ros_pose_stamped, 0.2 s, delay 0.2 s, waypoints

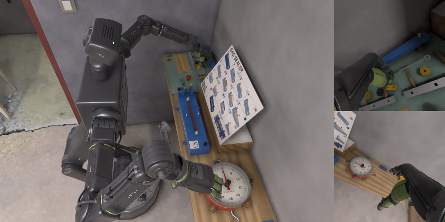R 343 -477 429, 0 0 -100, 100 0 0, 96, tips 15 -12 123, 21 106 124, 4 106 125, -13 107 122, -28 104 102. L 568 469 39, 0 -1 -100, -99 -16 0, 0, tips 15 -38 124, 16 -53 125, 6 -44 67, -10 -40 60, -21 -40 54. Base. Camera 233 -730 1095, 5 62 -79, 100 -5 3
right_pose: {position: {x: 0.3430, y: -0.4768, z: 0.4291}, orientation: {x: 0.706, y: 0.708, z: -0.001, w: 0.000}}
right_gripper: {position: 0.0960}
right_thumb: {thumb_x: 0.0150, thumb_y: -0.0120, thumb_z: 0.1231}
right_index: {index_x: 0.0211, index_y: 0.1056, index_z: 0.1242}
right_middle: {middle_x: 0.0040, middle_y: 0.1063, middle_z: 0.1253}
right_ring: {ring_x: -0.0125, ring_y: 0.1067, ring_z: 0.1216}
right_little: {little_x: -0.0281, little_y: 0.1044, little_z: 0.1022}
left_pose: {position: {x: 0.5676, y: 0.4685, z: 0.0388}, orientation: {x: 0.762, y: -0.647, z: 0.002, w: 0.002}}
left_gripper: {position: 0.0000}
left_thumb: {thumb_x: 0.0151, thumb_y: -0.0377, thumb_z: 0.1238}
left_index: {index_x: 0.0164, index_y: -0.0530, index_z: 0.1252}
left_middle: {middle_x: 0.0063, middle_y: -0.0437, middle_z: 0.0673}
left_ring: {ring_x: -0.0096, ring_y: -0.0398, ring_z: 0.0596}
left_little: {little_x: -0.0212, little_y: -0.0397, little_z: 0.0542}
base: {forward: 0.0000, left: 0.0000, turn_left: 0.000}

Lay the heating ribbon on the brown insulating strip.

right_pose: {position: {x: 0.3426, y: -0.4771, z: 0.4290}, orientation: {x: 0.707, y: 0.707, z: 0.000, w: 0.000}}
left_pose: {position: {x: 0.5187, y: 0.4214, z: 0.0986}, orientation: {x: 0.765, y: -0.644, z: -0.002, w: 0.000}}
left_thumb: {thumb_x: 0.0160, thumb_y: -0.0451, thumb_z: 0.1216}
left_index: {index_x: 0.0173, index_y: -0.0455, index_z: 0.1226}
left_middle: {middle_x: 0.0063, middle_y: -0.0437, middle_z: 0.0643}
left_ring: {ring_x: -0.0096, ring_y: -0.0408, ring_z: 0.0576}
left_little: {little_x: -0.0212, little_y: -0.0407, little_z: 0.0522}
base: {forward: 0.0005, left: 0.0000, turn_left: 0.000}
